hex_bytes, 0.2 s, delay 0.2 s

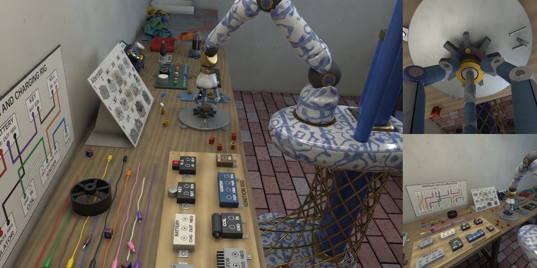R 53 676 1362, -1 100 0, 81 1 58, 33, tips 0 -25 146, 21 12 146, -21 12 146. Base. Camera 743, 3 52 86, 100 -5 0

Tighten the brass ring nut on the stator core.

8007FF80280C800D1ADF4800800800800800800800800800800800800
